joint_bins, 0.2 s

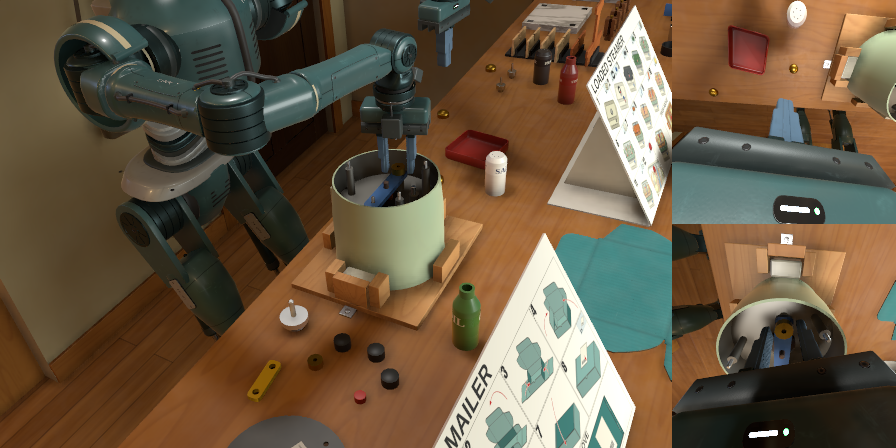R joints 92 12 -93 89 -88 87 -29, 445 14 167, 0 0 -100, 96 28 0, 34. L joints 107 59 -95 109 -78 97 -139, 425 268 257, -1 0 -100, -16 -99 0, 0. Torso joints 393. Base. Camera 882 -836 761, -45 66 -60, 86 50 -10

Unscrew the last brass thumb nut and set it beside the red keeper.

128 128 127 128 128 128 213 79 128 128 128 128 128 128 128 1 128 128 128 128
